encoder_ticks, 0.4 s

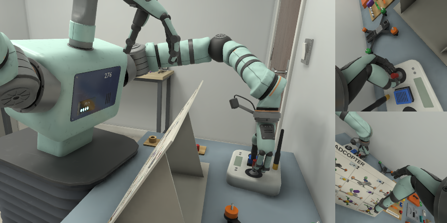R joints 147 74 -78 127 -105 112 -131, 358 -113 357, -9 0 -100, 100 0 -9, 81, tips 13 -10 103, 18 89 104, 3 90 105. L joints 107 51 -95 87 124 -67 10, 564 106 71, -16 31 -94, -43 83 35, 21, tips 13 -22 104, 20 -56 105, 5 -56 105. Torso joints 166. Base. Camera 592 -529 402, -40 86 -32, 90 43 4
3725,2892,1163,3492,853,3319,559,81,13,-10,103,18,89,104,3,90,105,3267,2630,966,3039,3458,1284,2160,21,13,-22,104,20,-56,105,5,-56,105,166,0,0,2048

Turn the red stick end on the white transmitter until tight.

3730,2892,1164,3490,854,3323,555,81,13,-10,103,18,89,104,3,90,105,3401,2617,787,3109,3339,1354,2836,22,13,-22,104,20,-56,105,5,-56,105,164,0,0,2048
